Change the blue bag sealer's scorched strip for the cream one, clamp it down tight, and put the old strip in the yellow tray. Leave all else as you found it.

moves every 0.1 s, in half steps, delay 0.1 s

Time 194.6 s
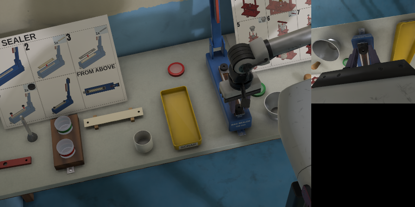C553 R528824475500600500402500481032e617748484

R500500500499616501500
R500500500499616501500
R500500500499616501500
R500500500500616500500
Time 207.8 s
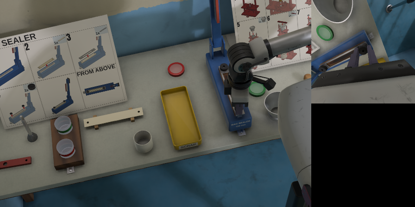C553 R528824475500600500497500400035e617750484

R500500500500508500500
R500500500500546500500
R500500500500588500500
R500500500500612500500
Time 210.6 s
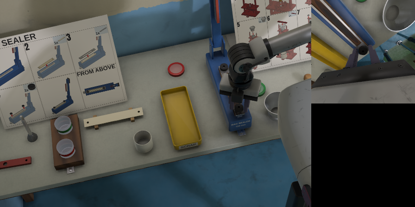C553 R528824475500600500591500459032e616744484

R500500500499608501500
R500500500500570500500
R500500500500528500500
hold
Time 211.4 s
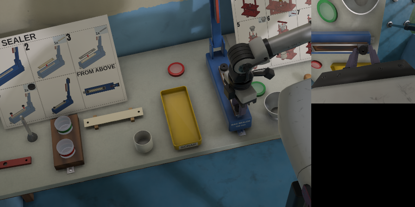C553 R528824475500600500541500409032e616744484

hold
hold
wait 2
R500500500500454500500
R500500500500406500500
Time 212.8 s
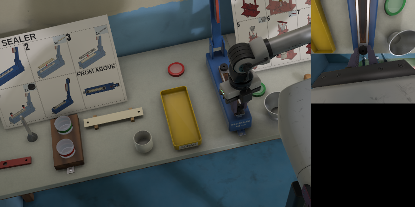C553 R528824475500600500587500550024e617746484

R500500500501384499500
R500500500501384499500
R500500500501384499500
R500500500501384499500
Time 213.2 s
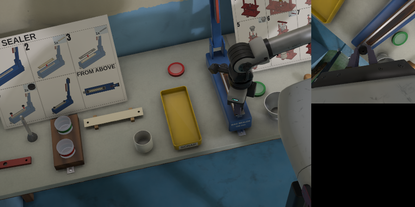C553 R528824475500600500522500598024e617747484

R500500500503384500500e503508500
R500500500501384501500
R500500500500384500500
R500500500500384500500
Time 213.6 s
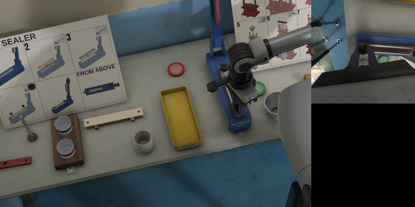C553 R528824475500600500443500582024e617748484

R500500500501382501500
R500500500501382501500
R500500500501384499500
R500500500500384500500
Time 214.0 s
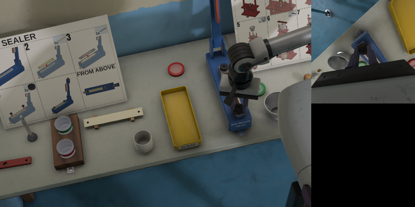C553 R528824475500600500401500512024e617748484

R500500500500384500500e503510500
R500500500501384499500
R500500500500384500500
R500500500500384500500
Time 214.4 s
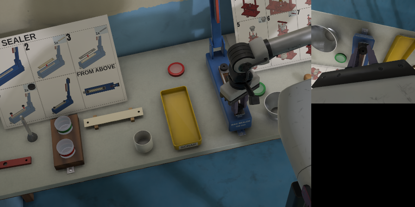C553 R528824475500600500431500427024e617750484

R500500500503384500500
R500500500503392500510
R500500500500430500508
R500500500500472500500
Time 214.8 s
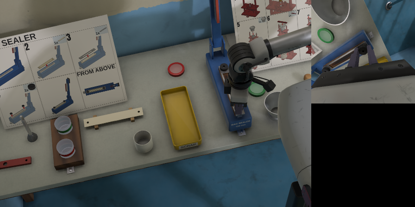C553 R528824475500600500492500400024e617750484

hold
hold
hold
R500500500500508500500
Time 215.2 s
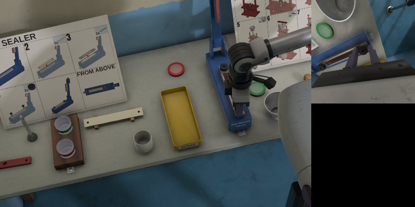C553 R528824475500600500497500400032e617750484

R500500500500546500500
R500500500500588500500
R500500500500610500500
R500500500500614500500e499504501
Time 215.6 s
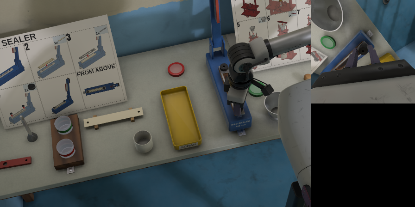C553 R528824475500600500457500410032e617749484

R500500500500614500500
R500500500499614501500
R500500500499614501500
R500500500499616501500
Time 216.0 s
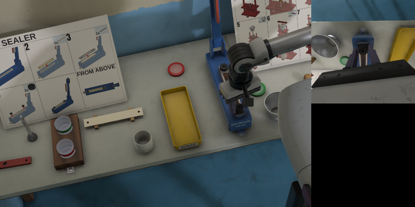C553 R528824475500600500402500479032e617749484

R500500500500616500500
R500500500500614500500
R500500500500614500500
R500500500499614501500
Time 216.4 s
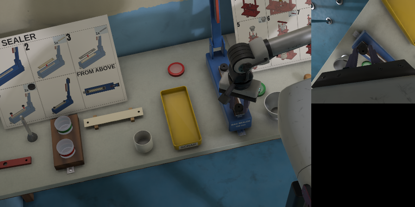C553 R528824475500600500413500549032e617748484

R500500500499616501500
R501500501500616500500
R500500500500614500500
R500500500500614500500
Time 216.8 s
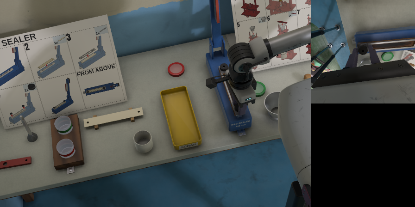C553 R528824475500600500487500599032e617747484

R500500500499614501500
R500500500499616501500
R500500500500616500500e500500500
R500500500500614500500
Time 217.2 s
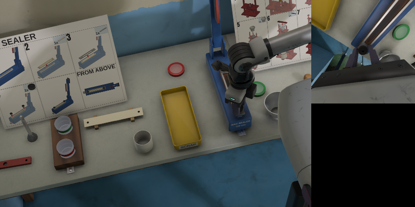C553 R528824475500600500556500583032e617746484

R500500500500614500500
R500498500500614500500
R500500500500614500500
R500500500499616501500
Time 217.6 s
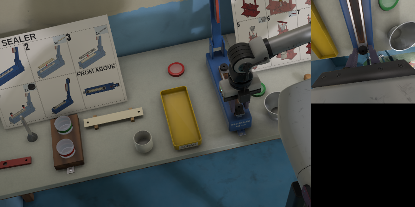C553 R528824475500600500599500515032e616745484

R500500500499616501500
R500500500500614500500
R499500499500614500500e496500501
R499500499500608500500
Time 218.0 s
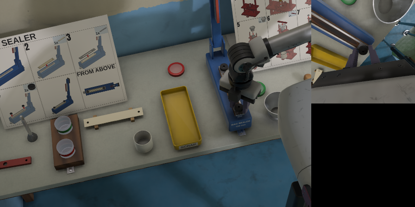C553 R528824475500600500571500430032e616744484

R500500500499570501500
hold
R500500500500504500500
R500500500500500500468
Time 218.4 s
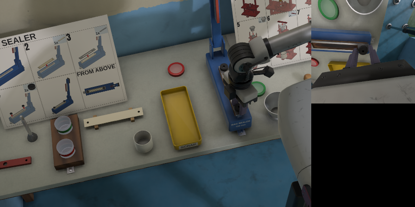C553 R528824475500600500547500412032e616744484

hold
hold
hold
hold
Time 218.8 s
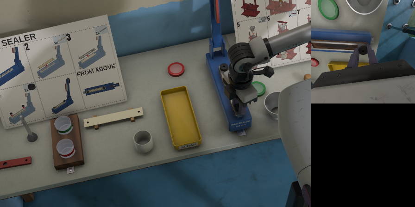C553 R528824475500600500547500411025e616744484

hold
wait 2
R500500500501456499500
R500500500501410499500
R500498500500390500500
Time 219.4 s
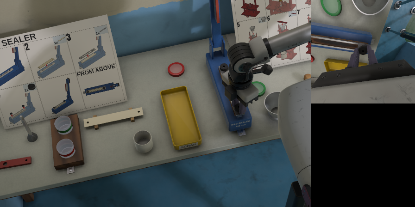C553 R528824475500600500564500423024e616744484

R500498500500390500500
R500498500500388500500
R500498500501388499500
R500498500501388499500
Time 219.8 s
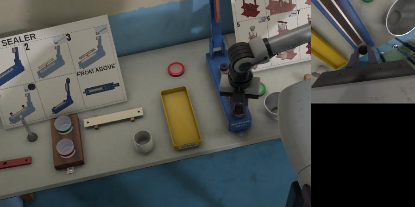C553 R528824475500600500600500502024e616745484

R500498500500388500500
R500498500500388500500
R500496500500388500500
R500496500500388500500e503510500
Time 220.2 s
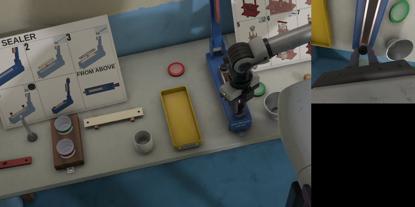C553 R528824475500600500575500566024e616746484

R500496500501388499500
R500496500503388500500
R500496500501388501500
R500496500500388500500
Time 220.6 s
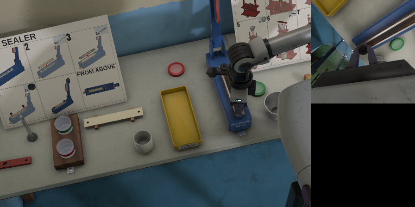C553 R528824475500600500505500600024e617747484

R500496500501388499500
R500496500501388499500
R501494501500388500500
R501494501500388500500
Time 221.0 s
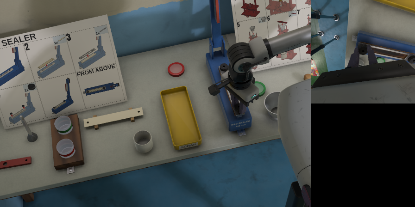C553 R528824475500600500424500565024e617748484

R501494501503390500500
R500494500503390500500
R500494500501396499500e501506501
R500498500500432500500
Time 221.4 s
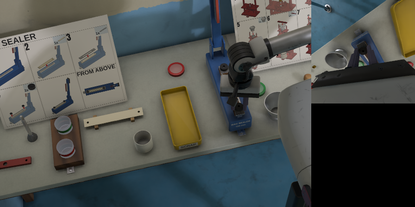C553 R528823475500600500400500502024e617748484

R500502500500472500500
hold
hold
R500490500
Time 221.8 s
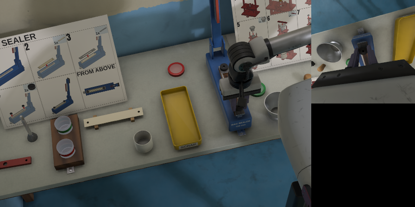C553 R528823475500600500402500481024e617749484

R497482500500504500500
R489478499500512500500
R477482499500522500500
R463488498500530500500
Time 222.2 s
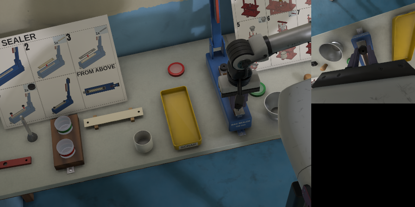C553 R526819475500600500401500489024e615747485

R453496496499534501500
R451502496499536501500
R455510497500536500500
R462518496500536500500
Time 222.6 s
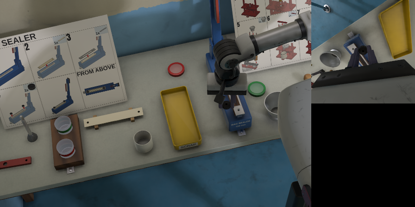C553 R517819474500600500401500512024e608747487

R468524497500536500500
R475532499500536500500
R480540499500536500500
R485544498500536503500
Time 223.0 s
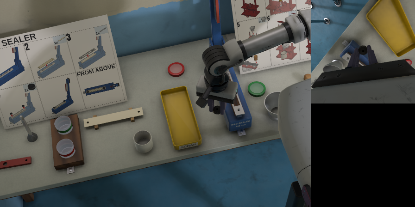C553 R511825474501600500407501537024e600749489

R487548498500536503500
R490550501500536500500
R490550501500534500500
R492544500500530500500
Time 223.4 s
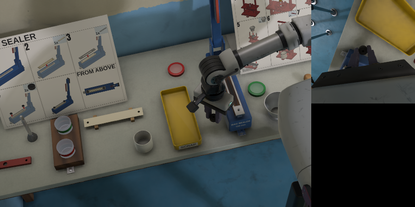C553 R508836474500600500422500562024e595756491

R493538498500526500500
R496530498500516500500
R499524501500508500515
R500514500
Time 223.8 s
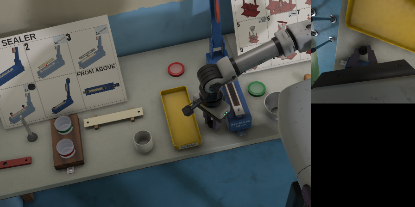C553 R507843473500600500430500572024e593760491

hold
hold
hold
hold
R500488500
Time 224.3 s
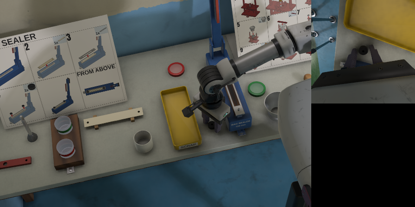C553 R507844473500600500431500572039e593760491

R501474501500502500500
R504450510500512500500
R506428519500522500500
R508410527500530500500
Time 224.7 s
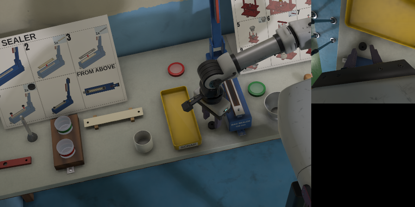C553 R508834475500600500437500577039e595755490

R510404532500534500500
R512414543500538500500
R515430556500538500503
R523454574500538500500e527484492
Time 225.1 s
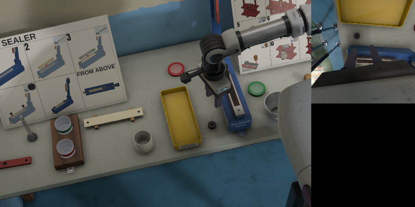C553 R511816484500600500459500591039e601746489

R525472588500536500500
R528488598499536499500
R530496602500536500500
R528502598500534500500
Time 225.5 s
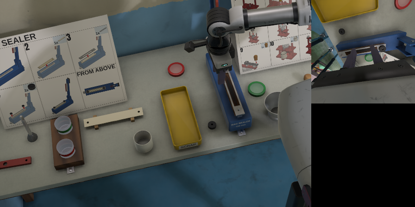C553 R515812501500600499481501598042e604745488

R526506586500530500500
R517514558501522499500
R508522530503514500500
R501516510
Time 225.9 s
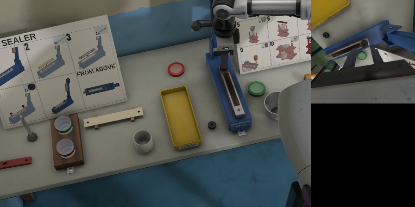C553 R520814516500600499500501600042e606746488

hold
hold
hold
R501510499
R501520499499500499496
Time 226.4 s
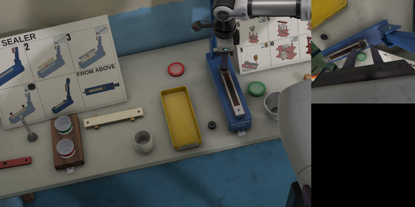C553 R520816517500600500501500600042e606748488

R499530499
R497534500500500500494
R500532500
R501524499
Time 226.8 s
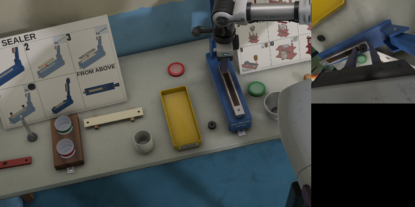C553 R520822517500600500501500600036e605750488

R500512500
R500504500
hold
R500500500500500500464
hold
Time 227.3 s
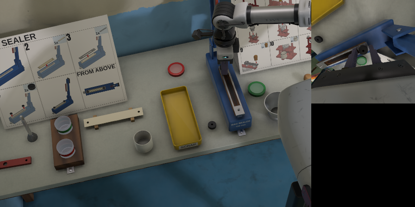C553 R520825516500600500501500600036e605752488

hold
hold
hold
hold
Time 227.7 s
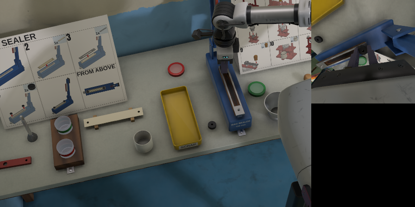C553 R520825517500600500501500600024e605752488

R500500500500494500500
R500500500500458500500
R500500500500418500500
R500500500500396500500
R500500500500392500500
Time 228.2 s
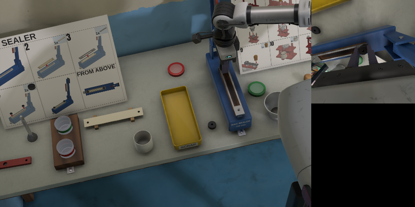C553 R520825517500600500473500596024e605752488

R500500500500392500500
R500500500501394499500
R500500500501394499500
R500500500500392500500
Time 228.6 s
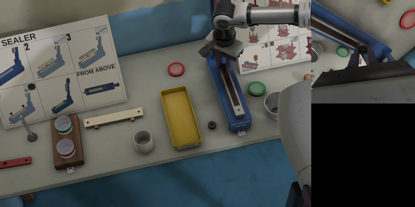C553 R520825517500600500414500550024e605753488

R500500500500392500500
R500500500500394500500
R500500500500394500500
R500500500500392500500
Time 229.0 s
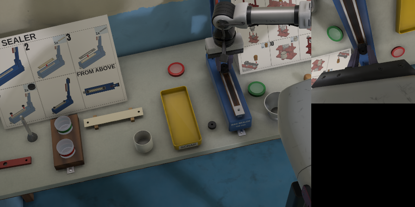C553 R520825517500600500403500476024e605754489

R500500500500392500500
R500500500500400500510
R500500500500436500508
R500500500500474500500
